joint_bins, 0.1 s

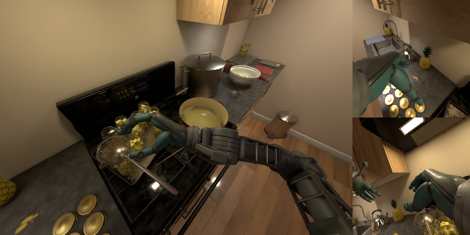R joints 52 49 -42 137 -131 28 -97, 416 22 372, -1 96 -29, 83 17 53, 44, tips 15 17 124, 21 76 126, 4 76 125, -12 77 122. L joints 9 136 30 129 107 -97 152, 386 323 396, 52 -1 -86, 10 -99 7, 96, tips 15 12 123, 21 -106 124, 4 -106 125, -13 -107 122. Torso joints 441. Base. Head -21 46. Camera 235 -28 612, 65 -24 -72, -35 -94 0

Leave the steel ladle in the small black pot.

129 138 127 129 144 130 128 117 128 128 128 128 128 128 128 128 128 128 128 128 128 128 128 128 128 128 128 255 128 128 128 128 128 128 128 128 128 128 128 128 128 128 128 128 128 128
